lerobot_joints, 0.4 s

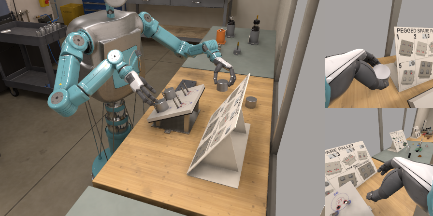R joints 47 48 -38 140 20 -99 119, 494 -205 1077, 54 46 -70, 65 -76 1, 72, tips 15 3 124, 21 91 125, 4 91 125. L joints 44 36 -27 98 46 -58 61, 617 186 1011, 21 -67 -71, -96 -28 -2, 50, tips 15 -15 124, 21 -80 125, 3 -80 125. Torso joints 322. Base. Camera 1109 -935 1620, -52 67 -53, 80 60 -3
{"right_j1.pos": 46.7, "right_j2.pos": 47.7, "right_j3.pos": -38.2, "right_j4.pos": 140.2, "right_j5.pos": 20.2, "right_j6.pos": -98.6, "right_j7.pos": 119.0, "right_grip.pos": 75, "right_thumb_x.pos": 15.1, "right_thumb_y.pos": 3.1, "right_thumb_z.pos": 124.4, "right_index_x.pos": 21.2, "right_index_y.pos": 90.6, "right_index_z.pos": 125.4, "right_middle_x.pos": 4.0, "right_middle_y.pos": 90.6, "right_middle_z.pos": 125.3, "left_j1.pos": 44.1, "left_j2.pos": 35.8, "left_j3.pos": -26.9, "left_j4.pos": 97.9, "left_j5.pos": 46.5, "left_j6.pos": -58.4, "left_j7.pos": 60.9, "left_grip.pos": 52, "left_thumb_x.pos": 14.6, "left_thumb_y.pos": -15.1, "left_thumb_z.pos": 124.2, "left_index_x.pos": 20.9, "left_index_y.pos": -79.7, "left_index_z.pos": 125.3, "left_middle_x.pos": 3.3, "left_middle_y.pos": -80.2, "left_middle_z.pos": 125.4, "t1.pos": 322.2, "forward.pos": 0.0, "left.pos": 0.0, "turn_left.pos": 0.0}

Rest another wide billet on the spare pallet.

{"right_j1.pos": 46.7, "right_j2.pos": 47.7, "right_j3.pos": -38.2, "right_j4.pos": 140.2, "right_j5.pos": 20.3, "right_j6.pos": -98.7, "right_j7.pos": 119.0, "right_grip.pos": 75, "right_thumb_x.pos": 15.2, "right_thumb_y.pos": 3.2, "right_thumb_z.pos": 124.3, "right_index_x.pos": 21.2, "right_index_y.pos": 90.8, "right_index_z.pos": 125.4, "right_middle_x.pos": 4.0, "right_middle_y.pos": 90.3, "right_middle_z.pos": 125.3, "left_j1.pos": 47.3, "left_j2.pos": 25.4, "left_j3.pos": -32.0, "left_j4.pos": 106.6, "left_j5.pos": 24.8, "left_j6.pos": -64.5, "left_j7.pos": 74.1, "left_grip.pos": 37, "left_thumb_x.pos": 16.2, "left_thumb_y.pos": -33.3, "left_thumb_z.pos": 121.1, "left_index_x.pos": 20.2, "left_index_y.pos": -67.6, "left_index_z.pos": 123.3, "left_middle_x.pos": 3.8, "left_middle_y.pos": -72.2, "left_middle_z.pos": 123.9, "t1.pos": 321.9, "forward.pos": 0.0, "left.pos": -0.2, "turn_left.pos": 0.0}
